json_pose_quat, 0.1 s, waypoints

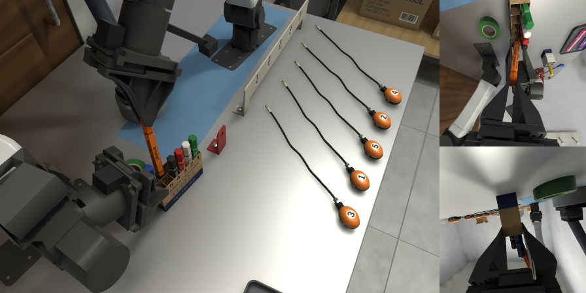R 191 -153 63, 2 93 -38, -100 2 1, 34. L 169 -113 192, 4 -63 -77, 96 -19 21, 12. Camera 451 -304 571, -36 45 -82, 80 60 -2
{"right": {"position": [0.191, -0.153, 0.063], "rotation": [0.396, -0.577, 0.596, 0.394], "gripper": 0.034}, "left": {"position": [0.169, -0.113, 0.192], "rotation": [0.281, 0.749, 0.570, -0.187], "gripper": 0.012}}

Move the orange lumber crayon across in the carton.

{"right": {"gripper": 0.033}, "left": {"position": [0.169, -0.113, 0.189], "gripper": 0.009}}
